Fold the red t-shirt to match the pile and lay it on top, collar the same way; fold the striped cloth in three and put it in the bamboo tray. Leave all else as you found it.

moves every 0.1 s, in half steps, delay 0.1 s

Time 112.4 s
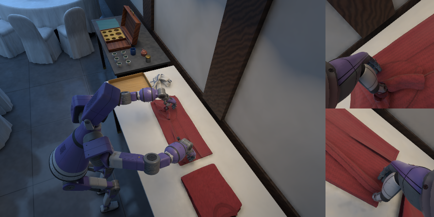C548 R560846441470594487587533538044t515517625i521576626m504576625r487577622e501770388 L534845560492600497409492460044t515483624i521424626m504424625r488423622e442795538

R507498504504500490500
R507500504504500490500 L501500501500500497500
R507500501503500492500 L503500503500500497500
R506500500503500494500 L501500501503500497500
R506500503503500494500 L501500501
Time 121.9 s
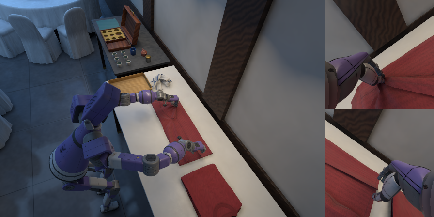C548 R579832449513599506591486540044t515517624i521576626m504576625r487577622e500766385 L547844569525596512412528462000t514461625i522449626m502452624r488453622e440799538

Lt501499497i499492500m501485502r498481501
L497500500t500521500i500480500m501476502r499472501
L496500499t500526500i498480499m501475501r500480500
L496500499t500525501i498479499m501482500r502491499
L496502499t500510500i499490499m501492500r501495499
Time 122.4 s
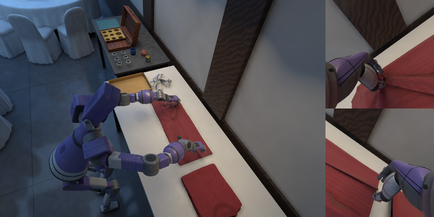C548 R579832449513599506591486540044t515517624i521576626m504576625r487577622e500766385 L546844569525596512412528462040t515482624i522428625m504425625r487427623e439800539

L496502499t500501500i499496500m500498500
L496500499
L496500499
hold
hold
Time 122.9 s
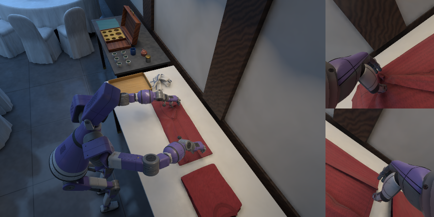C548 R579832449513599506591486540044t515517624i521576626m504576625r487577622e500766385 L545844568525596512412528462045t515483624i521423625m504423625r487423622e438801540

L500500500499498499500
hold
hold
L494484497
L490468493
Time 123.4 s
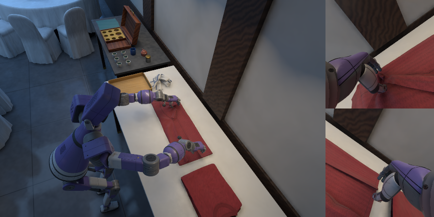C548 R579832449513599506591486540044t515517624i521576626m504576625r487577622e500766385 L544843568526596511412528461044t515483624i521423625m504423625r487423622e437801541

L486464489501502499500
L486468486
L485478484500500497500
L480488483501500496500
L475498474e467510521
